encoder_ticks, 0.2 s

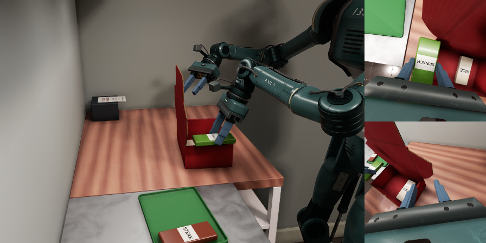R joints 35 49 -35 99 73 -49 -17, 572 -207 167, 59 56 -59, 68 -73 -1, 44. L joints 59 30 -71 103 40 -90 72, 515 111 113, 43 5 -90, 12 -99 1, 53. Torso joints 491. Base. Camera 655 1067 508, -4 -94 -34, -100 4 0
2441,2604,1653,3174,2878,1491,1851,44,2718,2391,1240,3223,2503,1026,2871,53,491,0,0,2048

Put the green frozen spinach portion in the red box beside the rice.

2441,2605,1654,3174,2879,1491,1850,44,2737,2288,1225,3147,2489,1016,2882,50,491,0,0,2048
